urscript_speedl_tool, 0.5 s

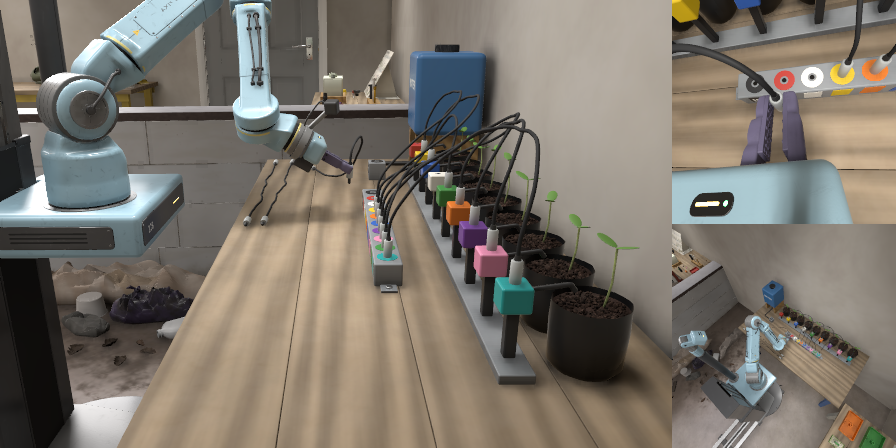R 17 257 1133, 86 51 7, 8 -1 -100, 11. Base. Camera 359, 0 31 95, 100 1 0

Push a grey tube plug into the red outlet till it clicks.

speedl(in_tool([-0.010, -0.002, 0.009, -0.11, 0.06, 0.07]), a=5)
rq_move(253)
set_base([0.000, 0.000, 0.000])
